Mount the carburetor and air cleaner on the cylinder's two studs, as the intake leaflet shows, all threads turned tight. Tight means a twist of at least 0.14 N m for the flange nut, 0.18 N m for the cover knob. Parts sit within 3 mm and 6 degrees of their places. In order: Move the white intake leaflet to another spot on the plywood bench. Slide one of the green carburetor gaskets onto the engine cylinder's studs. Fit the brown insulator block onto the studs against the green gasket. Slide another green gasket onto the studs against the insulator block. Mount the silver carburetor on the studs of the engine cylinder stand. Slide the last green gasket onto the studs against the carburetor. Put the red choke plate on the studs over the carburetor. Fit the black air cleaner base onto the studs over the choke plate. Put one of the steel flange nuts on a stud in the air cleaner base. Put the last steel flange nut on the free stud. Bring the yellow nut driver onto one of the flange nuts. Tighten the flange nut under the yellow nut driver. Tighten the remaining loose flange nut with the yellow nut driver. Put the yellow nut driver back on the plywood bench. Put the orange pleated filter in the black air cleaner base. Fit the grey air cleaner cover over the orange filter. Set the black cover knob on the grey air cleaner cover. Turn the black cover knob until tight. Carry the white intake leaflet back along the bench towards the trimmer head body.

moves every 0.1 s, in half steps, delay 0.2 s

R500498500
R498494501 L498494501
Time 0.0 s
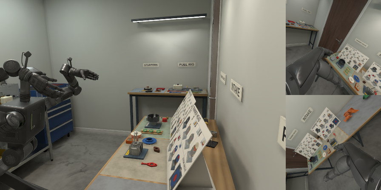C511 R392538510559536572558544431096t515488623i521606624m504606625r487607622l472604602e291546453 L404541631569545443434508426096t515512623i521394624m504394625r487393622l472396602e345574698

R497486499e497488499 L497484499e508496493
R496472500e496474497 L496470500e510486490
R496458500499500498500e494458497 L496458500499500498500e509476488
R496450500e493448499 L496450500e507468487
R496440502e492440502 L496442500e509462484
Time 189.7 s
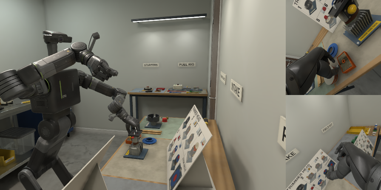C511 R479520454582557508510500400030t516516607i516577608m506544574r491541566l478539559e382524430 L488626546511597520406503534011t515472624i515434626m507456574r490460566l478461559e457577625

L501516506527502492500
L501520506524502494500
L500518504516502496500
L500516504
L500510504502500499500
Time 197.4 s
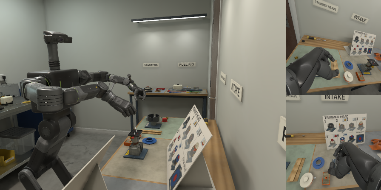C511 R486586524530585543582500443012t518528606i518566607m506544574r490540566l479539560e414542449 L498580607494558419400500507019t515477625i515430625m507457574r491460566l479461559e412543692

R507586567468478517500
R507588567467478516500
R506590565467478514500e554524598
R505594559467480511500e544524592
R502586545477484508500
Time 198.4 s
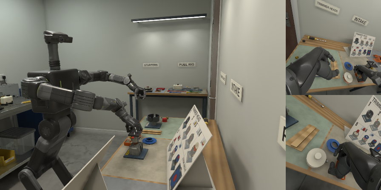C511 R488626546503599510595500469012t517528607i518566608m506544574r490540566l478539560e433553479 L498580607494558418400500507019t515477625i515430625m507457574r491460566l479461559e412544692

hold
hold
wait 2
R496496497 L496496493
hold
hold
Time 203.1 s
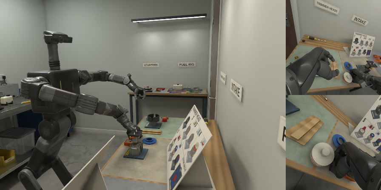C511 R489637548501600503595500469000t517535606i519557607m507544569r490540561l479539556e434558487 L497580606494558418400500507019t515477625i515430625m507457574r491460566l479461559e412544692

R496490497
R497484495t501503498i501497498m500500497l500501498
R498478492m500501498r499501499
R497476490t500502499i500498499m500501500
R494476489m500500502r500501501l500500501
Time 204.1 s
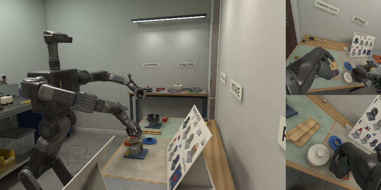C511 R488631546501600503595500469001t518535606i519557608m507544567r490541560l478540554e434555484 L498580606494558418400500507019t515477625i515430625m507457574r491460566l479461559e412544692

R485484494508496498500
R471470489516492496500
R454468475527488492500e469486414
R442476461534484491500
R427486442535480492500
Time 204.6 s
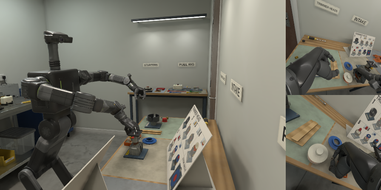C511 R484627545503599512596500473001t518535606i519557608m507544567r490542560l478540555e431554475 L498580606494558418400500507019t515477625i515430625m507457574r491460566l479461559e412544692

R418490429531478494500
R414492417520478498500t500503499i501497498m500500501e407490380
R414494410507478501500i501496498e407478396
R425494404489478501500m500500499r500500499l501500499e424460423
R435496403476478502500i500497499e436454442
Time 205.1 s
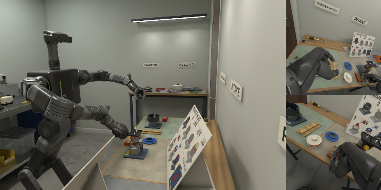C511 R464625527502595532600500492000t518535606i519556607m507544568r490542560l478540555e411553447 L497580606494558418400500508019t515477625i515430625m507457574r491460566l479461559e412544692

R453498410466480500500t500504499i500497499e456452461
R466498418462484501500m500500499r500501499l500500499
R480498426459486500500i501496498r500501498l500501499
R488498433456488499500t500502499i500497499r500501499
R498500437458490498500
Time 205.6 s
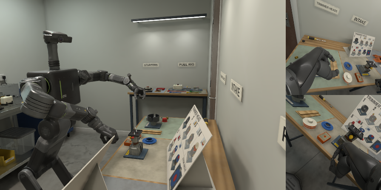C511 R455624508500600507600500505000t517535606i519556608m507544566r490542559l478541553e401543437 L497580606494558418400500507019t515477625i515430625m507457574r491460566l479461559e412544692

R502500442457490496500m500500501r500499501l500499501
R509500442457490496500e510492506
R513498445456492495500e510504506
R516500446458492494500e516502512
R519502448458492494500e515510510
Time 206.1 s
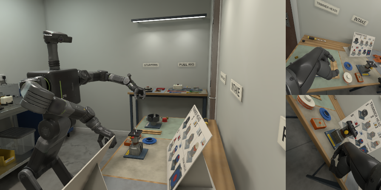C511 R456624493503596473599500513000t517535606i519556608m507544566r490541559l478540554e402540438 L497580606494558418400500507019t515477625i515430625m507457574r491460566l479461559e412544692

R526502447458492494500e511518508
R530504447458492494500e511522508
R537502448458492491500e513524511
R540504448458492491500e513526511
R546506447458494489500i501497498e520520516
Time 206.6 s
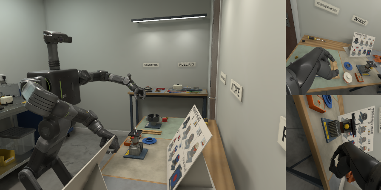C511 R463625480511581442598501519000t517535606i519556608m507544566r490541559l478540554e405544440 L497580606494558418400500507019t515477625i515430625m507457574r491460566l479461559e412544692

R551510447458492491500t501503499i501496498e519526517
R556516449460492490500i501496497m500500499e517534518
R557522455466494491500r500501499l501501499
R549528469478496494500t500504498i501496497
R536530483489498497500m500501499
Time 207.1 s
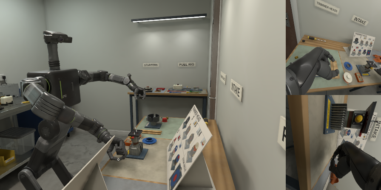C511 R476627467520557420597501524000t518535607i519555608m507544566r490542559l478540554e409551445 L497580606494558419400500507019t515477625i515430625m507457574r491460566l479461559e412544692

R517522493r500500499l500500499
hold
hold
hold
R499500498
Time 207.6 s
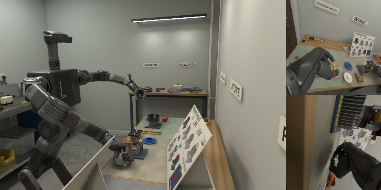C511 R481631465521553418597501525000t518535606i519555608m507545565r490542558l478541552e412555448 L498580606494558419400500507019t515477625i515430625m507457574r491460566l479461559e412544692

R499504498
R499506498
R497508499
R497506499
R497506499
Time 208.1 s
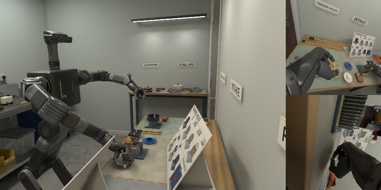C511 R481633465521553418597501525000t518535606i519555608m507545565r490542558l478541552e412555448 L498580606494558418400500507019t515477625i515430625m507457574r491460566l479461559e412544692

R499504498
R499504498
R499504498
R497498499
hold
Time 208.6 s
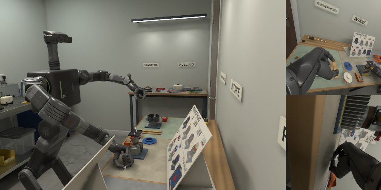C511 R481634465521553418597501525000t517535606i519555607m507545565r490542558l478541552e412556448 L497580606494558418400500507019t515477625i515430625m507457574r491460566l479461559e412544692

hold
hold
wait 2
Rt501502500i500497499
Rt500501500i500499500
R499500498t500499500i500501500
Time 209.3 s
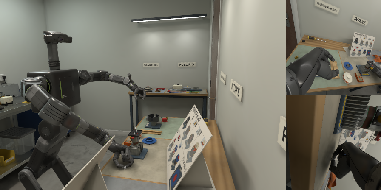C511 R481633465521553418597501525000t517535606i519556608m507545565r490542558l478541552e412556448 L498580606494558418400500507019t515477625i515430625m507457574r491460566l479461559e412544692

Rt500498500i500502500
Rt500497500i500503500
Rt500497500i500503500
Rt500493500i499508500m500499504r500500502l500499502
Rt500493501i499509500m500500506l501497503
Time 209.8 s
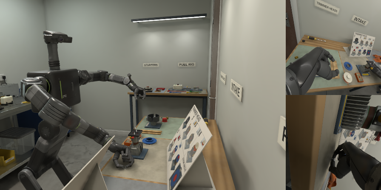C511 R481634465521553418597501525004t517532606i519558608m507545565r490542558l478541552e412556448 L498580606494558418400500507019t515477625i515430625m507457574r491460566l479461559e412544692

Rt500495500m500500506r500499506l500499505
Ri499504500m500500505
Ri499501500m500499504r499500503
Rr500500502l500500502
Rr500500502
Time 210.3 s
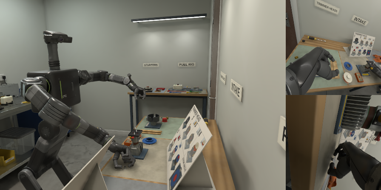C511 R481634465521553418597501525015t517526606i517568608m507544573r490541563l478540557e412556448 L498580606494558418400500507019t515477625i515430625m507457574r491460566l479461559e412544692

hold
Rr500499501l501500501
Rr500499501
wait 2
R497490499
R496476497t500501500i500499500
R498462496504500500500i500498499
R497454495513500502500i500499500
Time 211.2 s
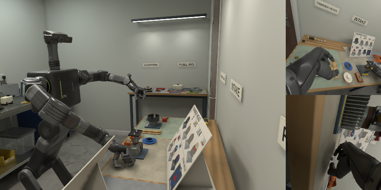C511 R481632465521553418597501525015t517526606i517567608m507543574r490540566l479539559e412555448 L498580606494558418400500507019t515477625i515430625m507457574r491460566l479461559e412544692

R498458492523500505500t500502499i500498499
R500468491532500508500t500504499i501496499m500500497r500501498l500500498
R500482488537500509500t500501500i500500501m499500500r499500500l500500501e464468467
R500488488540500510500i500501501r500500501l500500501e467472473
R500490488540500510500r500500501e464470472
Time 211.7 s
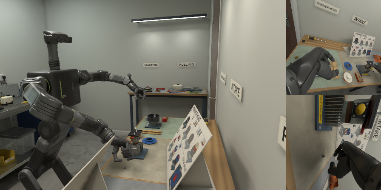C511 R481625464518568429597500525010t518529606i518564607m507543572r490540565l479539558e405548441 L497580606494558418400500507019t515477625i515430625m507457574r491460566l479461559e412544692

R500490488540500510500m500500501
R502490487537498509500
R501490486537500509500
R499492487538500511500
R499492487540500510500
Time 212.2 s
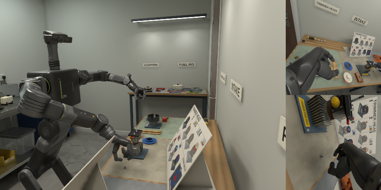C511 R481624462511589456597500526012t518528606i518566608m506543574r490540566l479539560e397543435 L497580606494558418400500507019t515477625i515430625m507457574r491460566l479461559e412544692

R500492488540500510500
R502494487539500508500
R500496488538500511500
R500502491538500511500e494498497
R500512500532500508500
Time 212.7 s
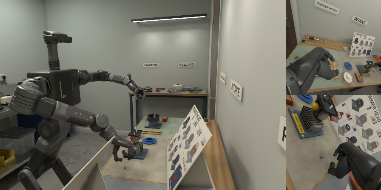C511 R481623461504598483597500526012t518528606i518566608m506543574r490540566l479539560e393539433 L497580606494558419400500507019t515477625i515430625m507457574r491460566l479461559e412544692

R496530509523500504500
R494530510513500502500
R495516507
hold
hold
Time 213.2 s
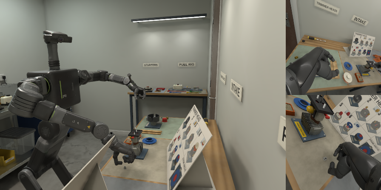C511 R481628462501600500597499526012t518528606i518566608m506543574r490540566l479539560e393542433 L498580606494558419400500507019t515477625i515430625m507457574r491460566l479461559e412544692

hold
hold
R499506503500492500500
R498512505500482500500
R498516508500476500500
R496514509500474500500
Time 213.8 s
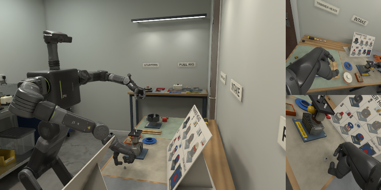C511 R481629463500600500595500531012t518528606i518566608m506543574r490540566l479539560e393543433 L497580606494558419400500507019t515477625i515430625m507457574r491460566l479461559e412544692

R496514509500476500500
R497514511500476500500
R498514508500476500500
R498514508500476500500
R497516506500480500500
